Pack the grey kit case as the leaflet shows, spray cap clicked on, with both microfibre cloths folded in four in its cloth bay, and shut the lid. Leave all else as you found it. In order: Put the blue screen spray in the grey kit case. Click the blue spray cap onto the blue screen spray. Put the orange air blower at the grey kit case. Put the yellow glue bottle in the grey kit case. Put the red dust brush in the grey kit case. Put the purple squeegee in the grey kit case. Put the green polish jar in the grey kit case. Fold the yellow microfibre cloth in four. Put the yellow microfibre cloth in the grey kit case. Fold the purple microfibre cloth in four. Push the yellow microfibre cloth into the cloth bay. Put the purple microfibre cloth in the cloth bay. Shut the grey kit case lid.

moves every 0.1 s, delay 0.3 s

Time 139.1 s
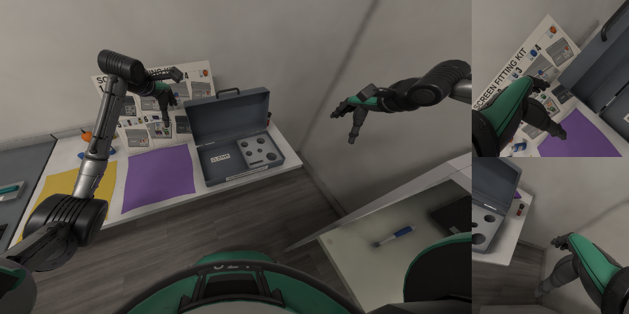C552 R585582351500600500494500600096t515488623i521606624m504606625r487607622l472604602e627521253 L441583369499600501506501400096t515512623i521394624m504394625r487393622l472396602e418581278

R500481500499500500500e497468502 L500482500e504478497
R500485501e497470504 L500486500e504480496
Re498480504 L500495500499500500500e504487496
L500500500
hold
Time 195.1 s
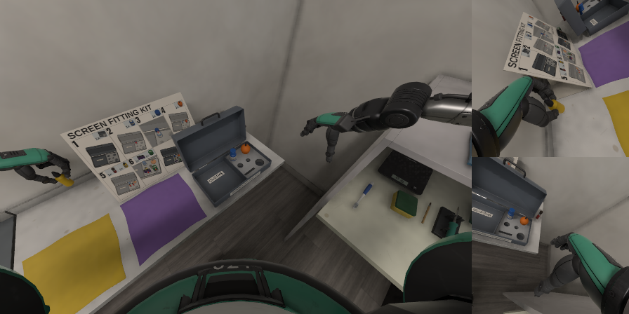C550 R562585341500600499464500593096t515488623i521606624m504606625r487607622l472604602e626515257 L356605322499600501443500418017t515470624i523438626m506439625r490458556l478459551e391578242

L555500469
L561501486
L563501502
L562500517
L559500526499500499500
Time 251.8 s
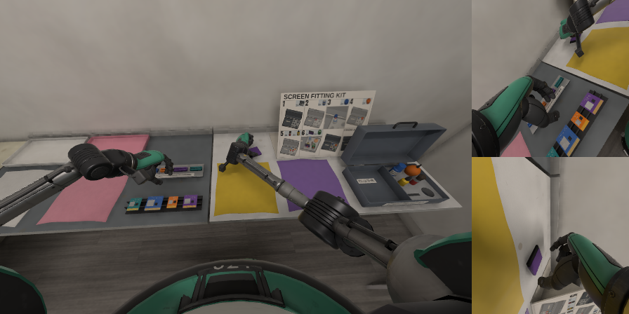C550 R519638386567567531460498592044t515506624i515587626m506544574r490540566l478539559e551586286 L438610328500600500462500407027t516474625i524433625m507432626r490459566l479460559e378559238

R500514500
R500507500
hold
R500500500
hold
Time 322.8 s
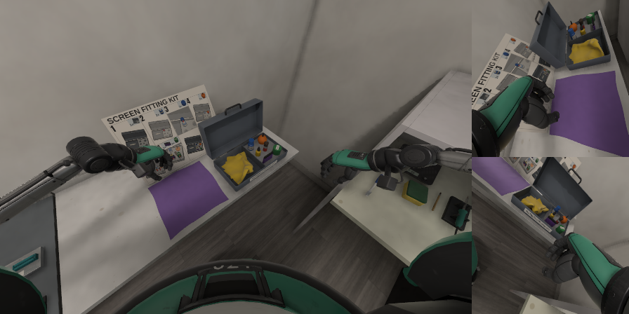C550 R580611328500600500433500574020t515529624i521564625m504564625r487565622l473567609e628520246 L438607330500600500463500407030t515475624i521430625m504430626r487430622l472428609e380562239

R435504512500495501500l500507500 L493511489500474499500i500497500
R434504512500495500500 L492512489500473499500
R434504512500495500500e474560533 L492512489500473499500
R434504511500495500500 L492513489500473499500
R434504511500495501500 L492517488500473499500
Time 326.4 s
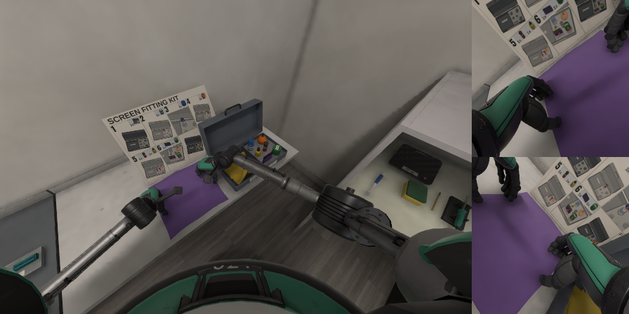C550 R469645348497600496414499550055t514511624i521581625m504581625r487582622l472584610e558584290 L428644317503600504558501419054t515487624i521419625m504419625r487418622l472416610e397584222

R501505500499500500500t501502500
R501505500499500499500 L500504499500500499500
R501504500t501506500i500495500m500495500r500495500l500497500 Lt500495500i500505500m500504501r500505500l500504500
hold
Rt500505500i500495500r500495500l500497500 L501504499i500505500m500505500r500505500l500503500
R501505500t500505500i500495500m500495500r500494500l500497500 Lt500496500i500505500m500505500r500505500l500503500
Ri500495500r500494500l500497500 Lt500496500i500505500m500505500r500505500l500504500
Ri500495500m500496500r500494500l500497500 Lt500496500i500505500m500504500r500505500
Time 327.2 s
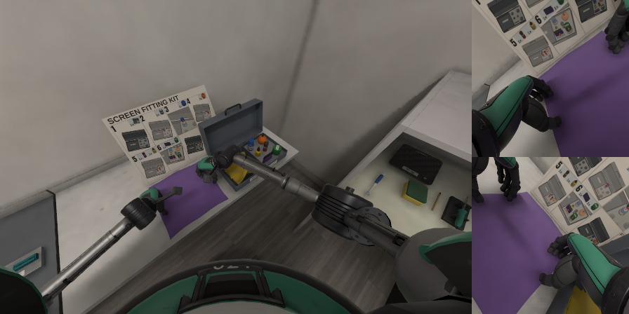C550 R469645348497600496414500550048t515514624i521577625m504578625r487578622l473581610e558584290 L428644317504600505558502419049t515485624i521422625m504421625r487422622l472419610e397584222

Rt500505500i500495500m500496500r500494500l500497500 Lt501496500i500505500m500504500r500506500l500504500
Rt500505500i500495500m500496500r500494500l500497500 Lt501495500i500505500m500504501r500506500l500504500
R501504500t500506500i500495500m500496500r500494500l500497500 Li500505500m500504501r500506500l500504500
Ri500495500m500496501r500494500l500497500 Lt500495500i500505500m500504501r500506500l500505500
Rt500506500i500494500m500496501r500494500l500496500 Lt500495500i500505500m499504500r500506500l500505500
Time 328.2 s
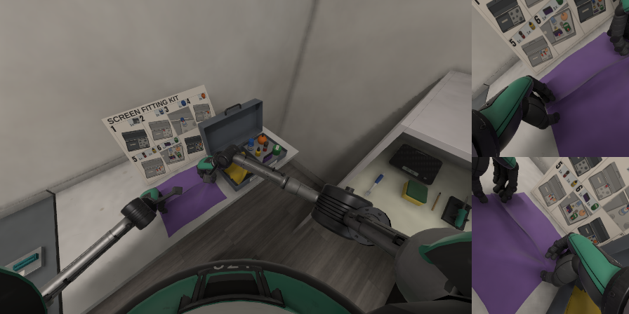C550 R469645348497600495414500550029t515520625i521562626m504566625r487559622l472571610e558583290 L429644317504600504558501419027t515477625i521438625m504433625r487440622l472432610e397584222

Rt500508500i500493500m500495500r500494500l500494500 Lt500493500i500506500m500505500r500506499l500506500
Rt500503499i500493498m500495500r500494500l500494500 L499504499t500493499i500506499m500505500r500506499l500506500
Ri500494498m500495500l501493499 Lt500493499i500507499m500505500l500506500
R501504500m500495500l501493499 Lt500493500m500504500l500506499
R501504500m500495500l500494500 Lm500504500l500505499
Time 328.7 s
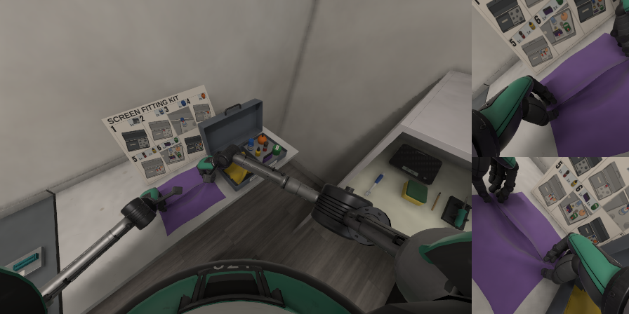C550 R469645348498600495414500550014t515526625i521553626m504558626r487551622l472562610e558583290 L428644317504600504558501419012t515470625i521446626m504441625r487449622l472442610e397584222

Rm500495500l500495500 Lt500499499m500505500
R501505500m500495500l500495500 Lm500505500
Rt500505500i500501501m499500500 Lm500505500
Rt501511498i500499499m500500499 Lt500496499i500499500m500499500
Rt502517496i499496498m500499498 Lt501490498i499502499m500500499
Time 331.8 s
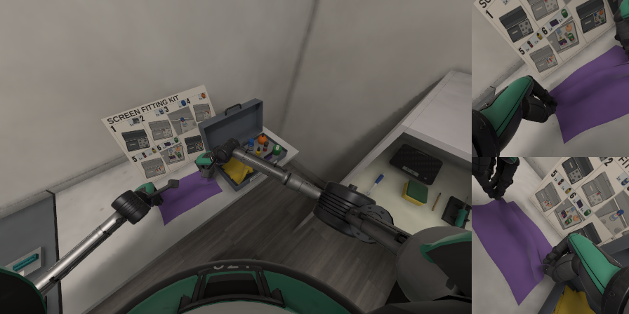C550 R469639347498600495414501550000t515532624i521546624m504548625r487547622l472549609e559583290 L429635317504600504558501419000t514460623i521450626m504446625r487446622l470444611e396582222

hold
hold
Lt501499500i500501500m500501500r500501500l500501500
L502506501t501502500i500498500m500498500r500498500l500497500
L504514503500499500500l500497500
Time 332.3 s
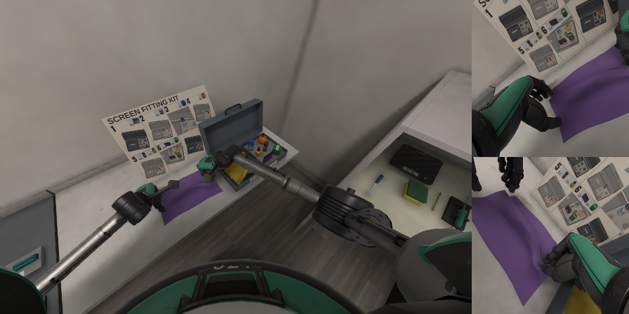C550 R469644347497600495414500550000t515532624i521546624m504548625r487547622l472549609e559584289 L429636317504600504558501419054t514488625i521420626m504419625r487419622l473417609e396582222

L504519504
L504519504
L503515503
L502509501
L500505500
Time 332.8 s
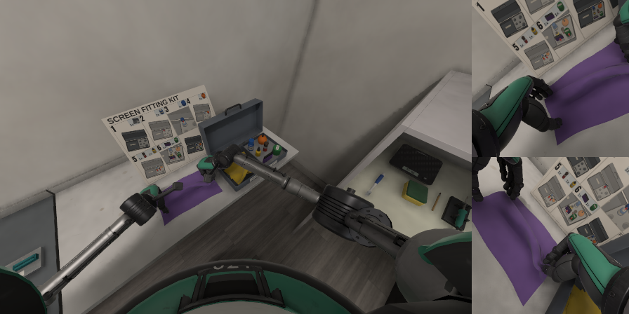C550 R469644347497600495414500550000t515532624i521546624m504548625r487547622l472549609e559584289 L430641318504600504559501419058t515490625i521417625m504417625r487416622l473414609e398584222

L500504500
L500504500499500500500
hold
L500504499
Lm500498501
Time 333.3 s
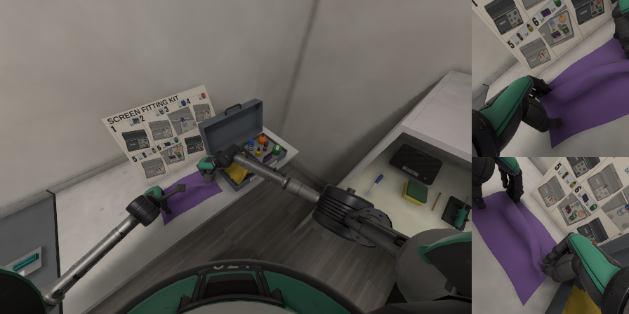C550 R469644347497600495414500550000t515532624i521546624m504548625r487547622l472549609e559584290 L430644319504600504559501419058t515490625i521417625m504417625r487416622l473414609e400586223

Lt500499499
Lt500496500i500504500m500503501r500504500l500504500
Lt500495500i500505500m500504501r500505500l500505500
Lt500495500i500505500m500505501r500505500l500504500
L500503499t500495500i500505500m500505500r500505500l500504500
Li500505500m500505500r500505500l500505500
Lt500496500i500505500m500505500r500505500
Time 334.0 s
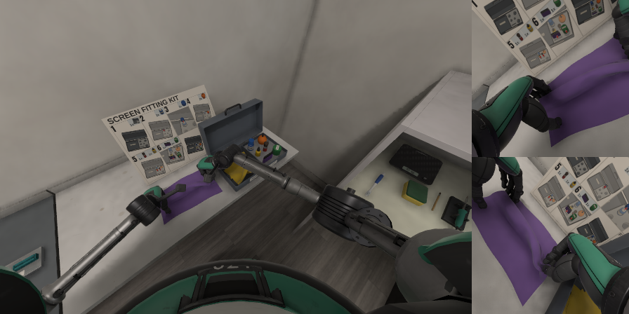C550 R469644347497600495414500550000t515532624i521546624m504548625r487547622l472549609e559584289 L430644319503600504559501419053t515488624i521421626m504419625r487420622l473418609e400586223

Lt500495500i500505500m500504501r500505500l500505500
L500504499i500505500m500504501r500505500l500505500
Lt500495500i500506500m500504501r500505500l500505500
L500503498t500495500i500506500m500505500r500505500l500505500
Lt500495500i500506500m500505500r500505500l500505500
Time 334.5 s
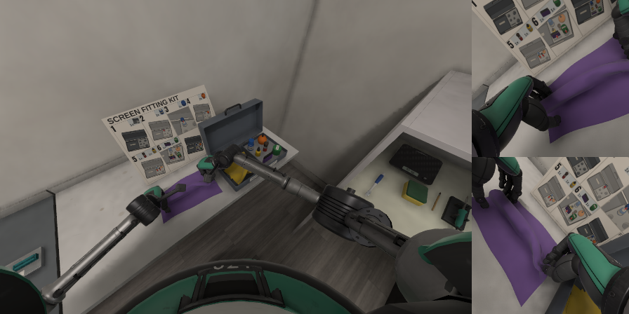C550 R469644347497600495414500550000t515532624i521546624m504548625r487547622l472549609e559584289 L430644319504600504559501419041t515483624i521429626m504425625r487428622l472425609e400586223

Lt500494500i500506500m500504500r500505500l500505500
Lt500494500i500506500m500504501r500505500l500505500
L499504500t500494500i500506500m500504501r500505500l500505500
Lt500493500i500507500m500504501r500506500l500505500
L500503499t500493499i500507499m500505500r500506500l500505500
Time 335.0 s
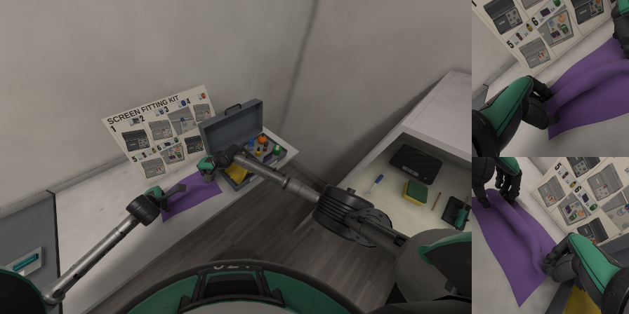C550 R469644347497600495414500550000t515532624i521546624m504548625r487547622l472549609e559584289 L431644319504600504559501419028t515478625i521438626m504432625r487436622l472434609e400586223

Lt500493499i500507499m500505500r500506500l500506500
Lt500494499i500506499m500504500r500506500l500506500
L499503499t500495500i500505499m500504500r500506500l500506500
Li500504499m500503501r500506500l501506500
L499504499t500495500i500504499m500503501r500505500l501506500
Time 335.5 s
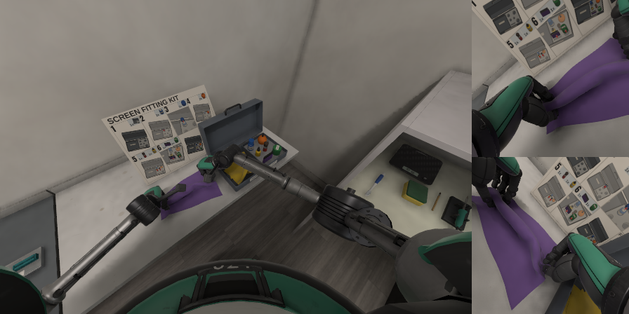C550 R469644347497600495414500550000t515532624i521546624m504548625r487547622l472549609e559584289 L431644319504600503559501419011t515470624i521448625m504441625r487445622l472442609e400586223

Lt500494500m500504501
L499504499t500498499m500504500
L499504499t500498499m500505500
Lm500505500
L500503499m500504500
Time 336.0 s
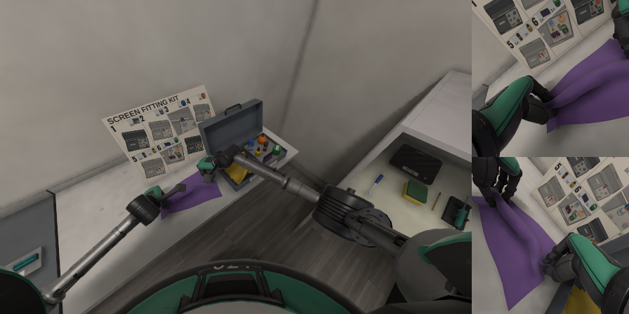C550 R469644347497600495414500550000t515532624i521546624m504548625r487547622l472549609e559584290 L431644319504600504559501419004t515468625i521451625m504446625r487453622l473451610e400586223

Lt500495499i499500500m500499500
Lt501489498i499503499m500500499
Lt501484496i499506498m500502499
L499504499t502483495i500508497m500503499
Lm500504499
Lt501484495i499509497
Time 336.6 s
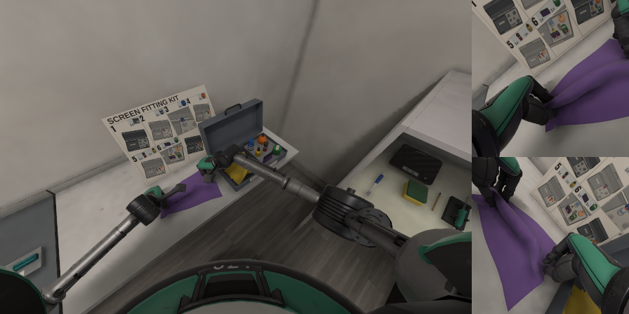C550 R469644347497600495414500550000t515532624i521546624m504548625r487547622l472549609e559584289 L431644319504600503559501419002t515467625i521451625m504450625r487453622l473451609e400586223

Lt501483495m501504499
hold
Lm500504498
L499503499i499509496
R498490501 L499493500
R496476501 L499479502m501505498
R496467502 L499467504
R496467501 L499465503t502482494
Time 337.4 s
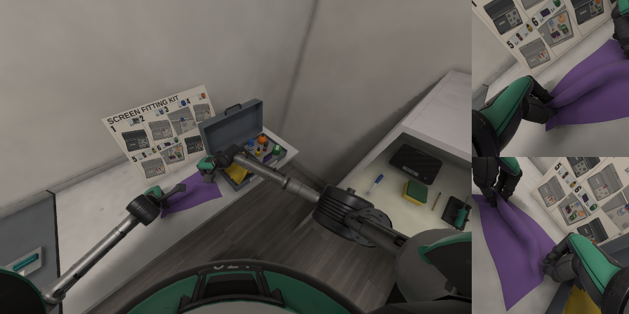C550 R469644347497600495414500550000t515532624i521546624m504548625r487547622l472549609e559584289 L431644319504600503559501419000t515466625i522452625m504451625r487453622l473451609e400586223

R497477501 L499475502
R498489500 L500488501
R500498500500500500500
R500500500
hold
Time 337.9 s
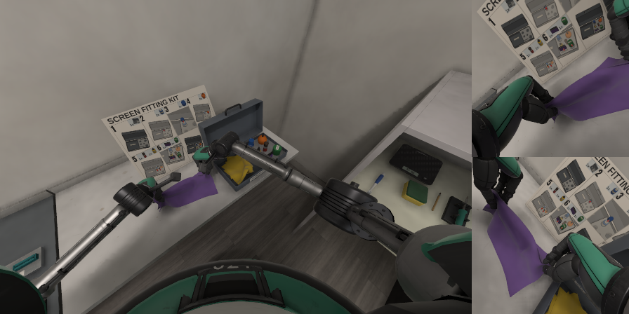C550 R467631348497600495414500550000t515532624i521546624m504548625r487547622l472549609e560581292 L430631320504600503559500419000t515466625i522452625m504451625r487453622l473451609e398585225

hold
R496489504501500501500 L497489504501500501500
R493477509502500502500 L493477509503500502500
R490466513504500503500 L490466514504500503500e491494512
R490466513504500503500 L490465514504500503500
R497480504506500504500 L497478505505500504500
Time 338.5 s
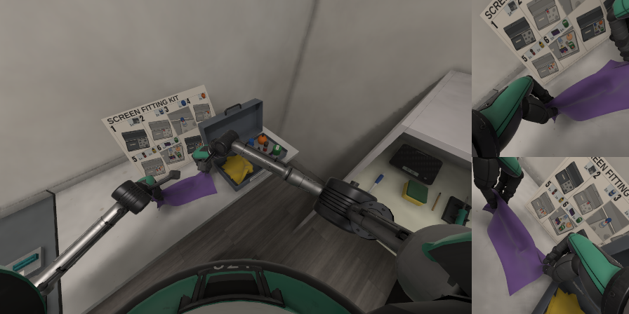C550 R466628349496600496414498550000t515532624i521546624m504548625r487547622l472549609e560581292 L429628321503600504559502419000t515466625i522452625m504451625r487453622l473451609e398585225

R506500493506500505500 L506497494507500505500
R515519481506500504500e527515482 L514516483506500505500
R518528476504500503500 L518527477505500503500
R519534474503500502500 L519534474503500502500
R519535475502500502500 L519535474502500502500
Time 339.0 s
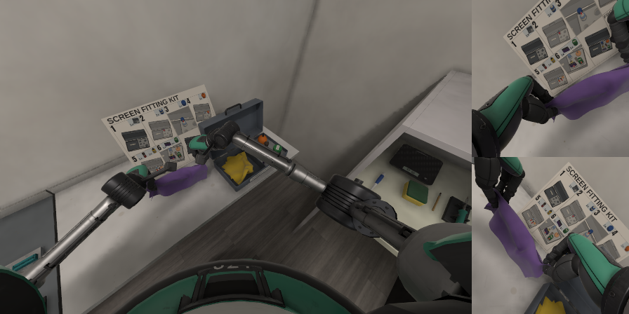C550 R465619351489599505414488550000t515532624i521547624m504548625r487547622l472549609e561580293 L428619323496599514558513420000t515466625i522452625m504451625r487453622l473451609e396583227

R519535475502499502500 L520535475502500502500
R519534476502499502500 L519534475502500502500
R516529479 L517529479502500501500e509503488
R513522484501500501500 L513521483
R507512491 L507512491501500500500
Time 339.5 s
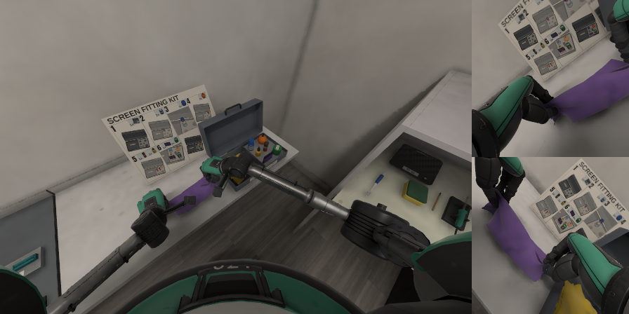C550 R475636339485598510415482549000t515532624i521547624m504548625r487547622l472549609e574587281 L438635311492598519558520421000t515466625i522452625m504451625r487453622l473451609e401585217

hold
hold
hold
hold
R496488505499500499500 L495488504498500499500
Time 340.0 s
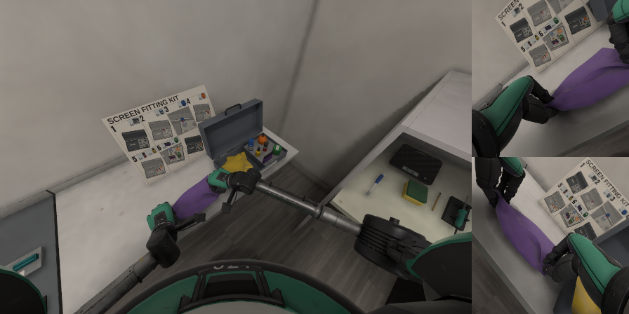C550 R479643333484598512415480548000t515532624i521547624m504548625r487547622l472549609e580590275 L442643306491597521557522421000t515466625i522452625m504451625r487453622l473451609e404586213

R492475510497500498500 L490476509497500498500
R487465515496500497500 L486466514496500497500
R486463517496500496500 L484464516496500497500
R484463520496500496500 L482463518496500497500e485492516
R483465522496500497500 L481465520496501497500e485492518
R481467524496500497500 L479467523496501497500e487494519
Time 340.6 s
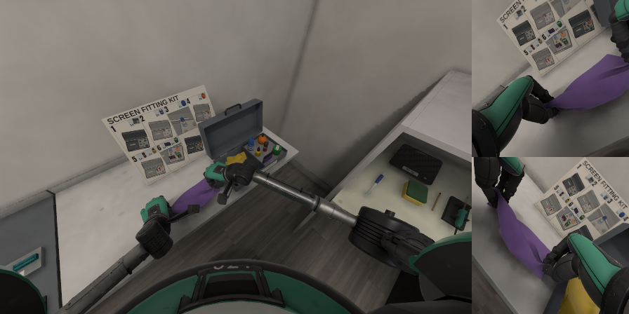C550 R476636336486599508414484549000t515532624i521547624m504548625r487547622l472549609e577588279 L439635308494598517558518420000t515466625i522452625m504451625r487453622l473451609e401585215

R480470526497501497500 L478470524497500497500e490496520
R481474524497501498500 L479474522497500498500e492496519
R484480520498500498500 L483480519498500499500
R491487512499500499500 L490487511499500499500
hold
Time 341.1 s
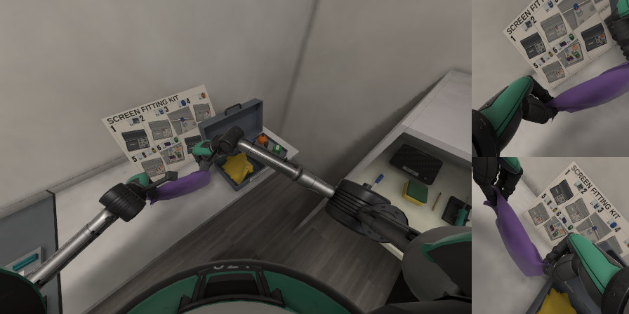C550 R467618347492600502414492550000t515532624i521547624m504548625r487547622l472549609e564580293 L429618319499599510558509419000t515466625i522452625m504451625r487453622l473451609e394581224

hold
hold
L500500500
hold
hold
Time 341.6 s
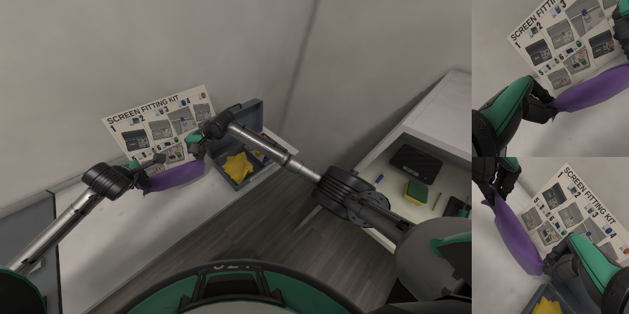C550 R463613353494600499414495550000t515532624i521547624m504548625r487547622l472549609e558576297 L424612323501600508559506419000t515466625i522452625m504451625r487453622l473451609e393580228

hold
hold
hold
hold
hold
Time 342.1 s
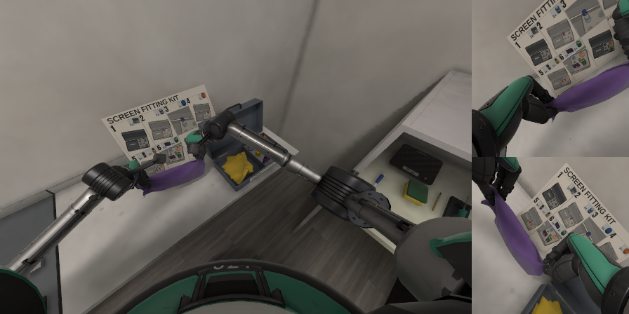C550 R463613353494600500414495550000t515532624i521547624m504548625r487547622l472549609e558576297 L424612323501600508559506419000t515466625i522452625m504451625r487453622l473451609e393580228

R497511503502500501500 L497509504503500502500
R495522504504500503500 L495518507506500505500
R498531500505500505500 L495526507509500507500
R503531495507499506500 L497527504510499508500
R510530487507499505500 L502528498511499509500
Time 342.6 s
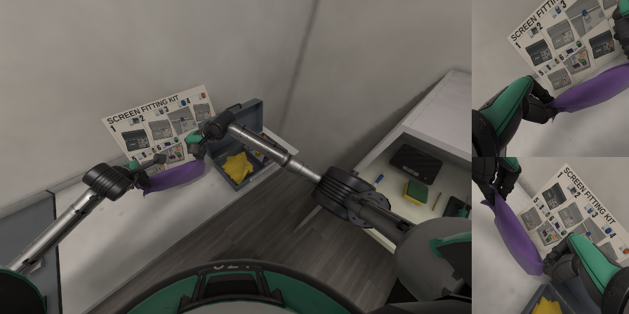C550 R463614353493600501414494550000t515532624i521547624m504548625r487547622l472549609e557576297 L424613324500600510559508419000t515466625i522452625m504451625r487453622l473451609e393580227

R514526481507500505500 L506528493512500509500
R517524478507500506500 L509528488513500509500e511506483
R517523478507500506500 L511527487513500510500
R518523478507500506500 L512526486513500510500
R517523479507500506500 L511525487512500510500
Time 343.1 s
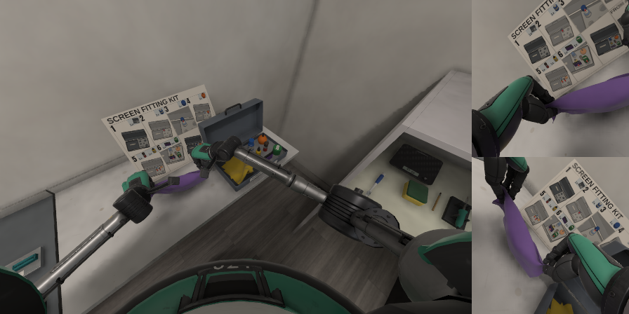C550 R465629350485598511415481549000t515532624i521547624m504548625r487547622l472549609e564584288 L423627325486595526556530423000t515466625i522452625m504451625r487453622l473451609e397583221

R517522481507500505500 L511524487512500509500
R514519483506500504500 L510521489511500509500
R509512489503500503500 L506513493507500506500
hold
R500501500500500500500
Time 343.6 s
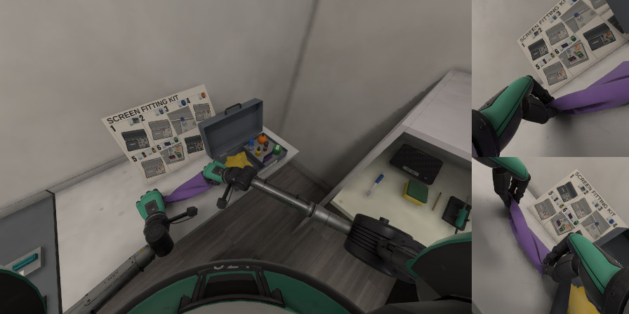C550 R473640340475594523417467546000t515533624i521547624m504548625r487547622l472549609e576591274 L428640320471584546549554432000t514465625i522452625m504451625r487453622l473451609e405588215

hold
hold
L499500500500500500500
L499498500t502483495
Lt502487496i499504498m500501498r500496500l499497500
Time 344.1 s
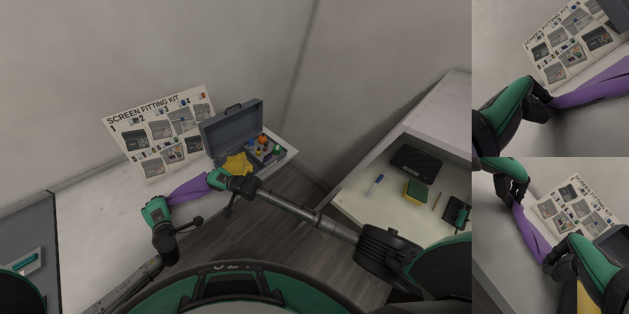C550 R475643337473593526418463545000t515533624i521547625m504548625r487547622l472549609e578592270 L429642318466579551546561435000t514465625i522452625m504451625r487453622l473451609e408589214

Lt501495498i499495500m500494499r500490500l499492500
L500499501t501501499i499489501m500490500l500490500
Lt501503500i499487501m500490501r500490500l500490500
Li500491500
Li500497499m500498500l500496500
Li500501499
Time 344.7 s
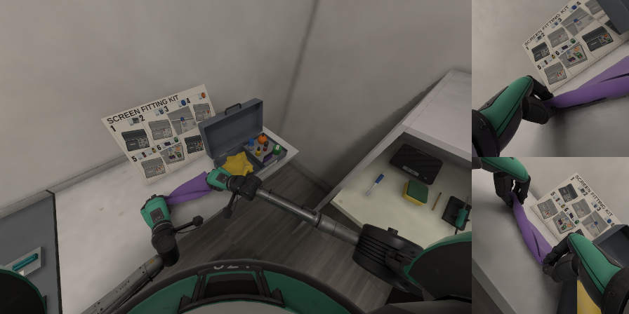C550 R475643337473593526418463545000t515533624i521547625m504548625r487547622l472549609e578592270 L429642318466579551546561435006t515464624i521444625m504443625r487444622l472442609e408589214

L501500498t500501500i501500500m500499500r500499500l500498500
L507498491i500500501m500499500
L514496482
L518493477499500499500
L518489476497500498500t500503500i500498499m500498500r500497500l500498500
L516483478494500495500t500508500i500492499m500492500r500492500l500492500e496492489
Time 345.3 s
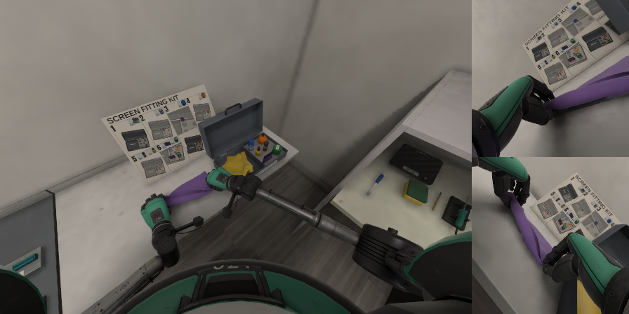C550 R475643337473593526418464545000t515533624i521547625m504548625r487547622l472549609e578592270 L430642317466579551545561435014t515468624i521439626m504439625r487438622l472436609e408589213

L513478482491500493500
L510475486490500492500
L507478489490500493500
L504486493494500495500
L502494498
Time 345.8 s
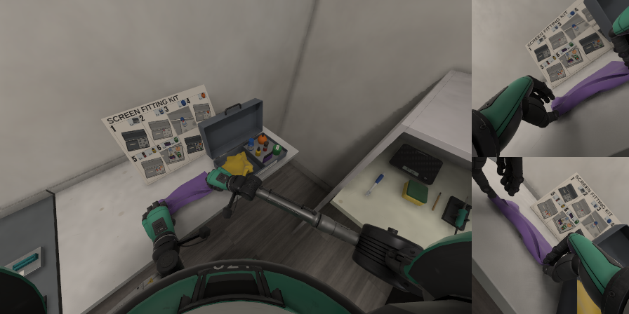C550 R475643337473593526418463545000t515533624i521547625m504548625r487547622l472549609e578592270 L439635306471585545549553431027t515474624i521433625m504432625r487432622l472430609e407586207

hold
hold
hold
Rt501513496i499494497m500498498r500501500l500501500
Rt501507498i500503500m500504499r500508500l499506501
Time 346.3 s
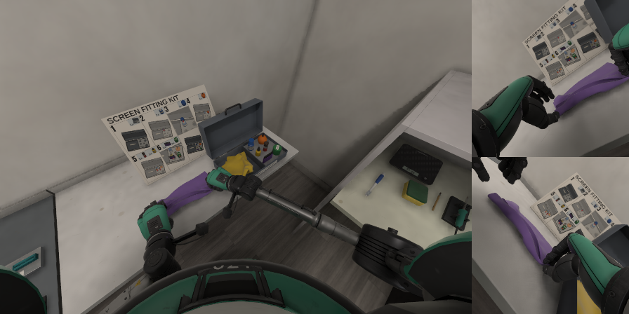C550 R475643337473593526418464545000t515533624i521547625m504548625r487547622l472549609e578592270 L441629302478590537553543427030t515476624i521431625m504431625r487430622l472428609e406584205

Rt500500499i500514502m500512500r500513500l500514501
Rt500497500i500516501m500513500r500514500l500514500
Rt499495501m500510501
Ri500505499r500505500l501505499
Rt500498501i500501500m500501500
Rt500498501
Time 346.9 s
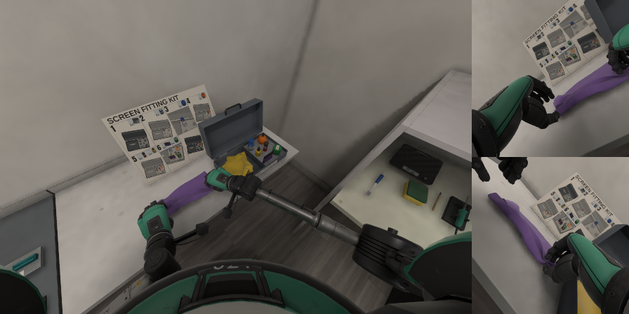C550 R475644337473593526418464545013t515533624i521561626m504561625r487561622l472563610e578592270 L441629302478590537553543427030t515476624i521431625m504431625r487430622l472428609e406584205

R502494499 Lt500506500i500494500m500494500r500494500l500494500
R504484496t500498501 Lt500512500i500488500m500489500r500488500l501490500
R504470495t500505500i500494500m500495500r500495500l500496500 Lm500490500
R502459497 Lm500494500l500494500
R505460507501504501500t500505499m500495500r500495500l500496500
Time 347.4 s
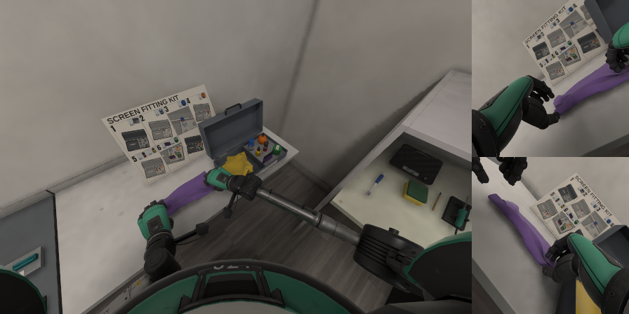C550 R476642337473593526418463545018t515530625i521564626m504563625r487564622l473566609e579592270 L441629302478590537553543427037t515479624i521427625m504427625r487427622l472424610e406584205

R511469521503510503500t501507498i500496498m500499499r500494500l500493500
R518483533504516505500t500501500i500499500m500499500r500499500l500498500 L500500502499503500500
R523492539505519506500 L501500505497508501500
R524502540505520506500 L503500510495515501500
R523512537505518505500 L504500514493521501500
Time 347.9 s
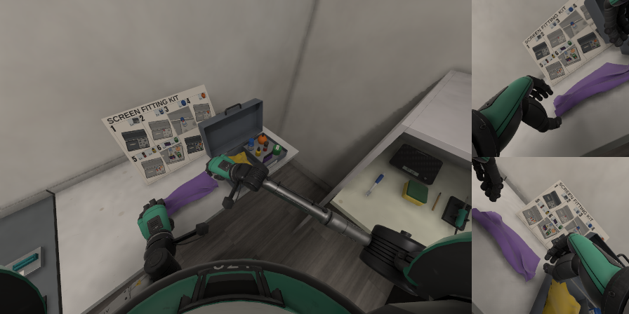C550 R480625341473591531424460551004t515538624i521556625m504558625r487556622l472559609e582591269 L441629302478590537552543427054t515487624i521419625m504419625r487419622l472416610e406584205

R517521527504514503500 L504500517492524501500
R508525513 L505500517492526502500e466477527
R502520503 L505500518492527502500
R500511500 L506500518492527501500
L506500518491527501500
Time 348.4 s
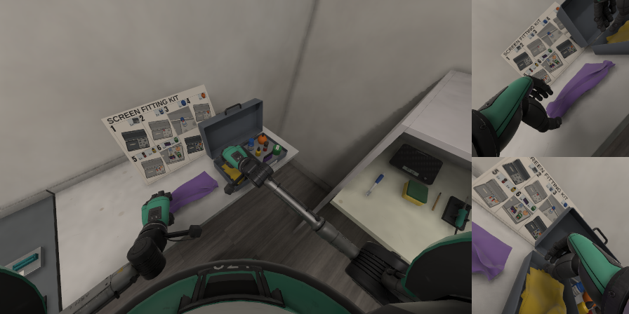C550 R490629359476586544444451567006t515536624i521557626m504557625r487558622l473560609e574597261 L443630308487594532526535410054t515488624i521419625m504419625r487419622l472416610e397579210

R500500500 L506500517491527501500
L505500518491527501500
L506500518492526501500
L506500518492526501500
R500500500500500501500 L506500518491527501500
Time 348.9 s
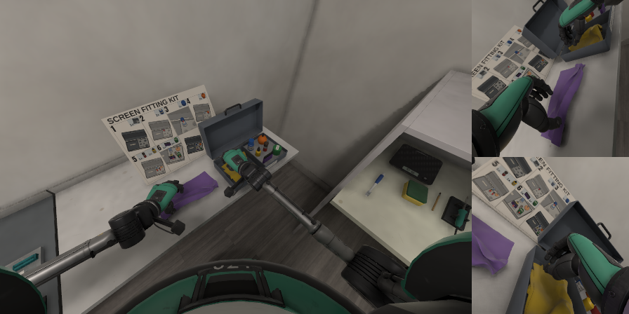C550 R490633359477586545445450567006t515536624i521557626m504557625r487558622l473560609e572598260 L446631317497598521480520404054t515488624i521419625m504419625r487419622l472416610e383567226

L505500519491527501500
L505500519492526501500
L506503515493522501500
L506508511495516500500
L504509506497509500500
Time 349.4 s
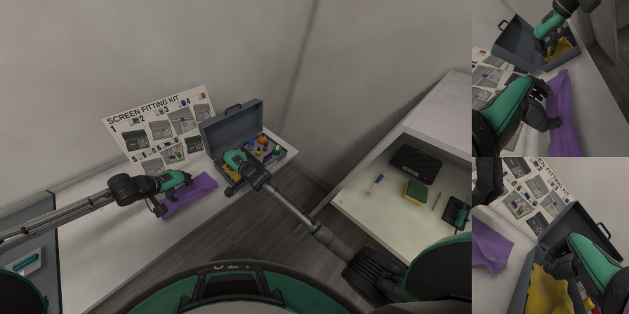C550 R490633359476586545445450567006t515536624i521557626m504557625r487558622l473560609e572598259 L449631326500600507439505421054t515488624i521419625m504419625r487419622l472416610e379560242

L501505502499504500500
hold
hold
hold
R500501500
